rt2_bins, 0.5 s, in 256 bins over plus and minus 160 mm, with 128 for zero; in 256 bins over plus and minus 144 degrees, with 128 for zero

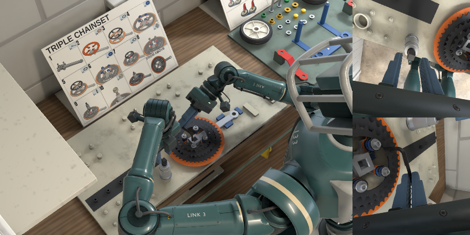R 483 94 103, 11 84 -53, 3 53 84, 4. L 420 235 155, 0 0 -100, 3 -100 0, 30. Base. Camera -152 691 1347, 43 -39 -81, -71 -70 -4

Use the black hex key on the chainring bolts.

0 151 143 127 129 128 151 255 128 128 128 128 128 128 185 128 128 128
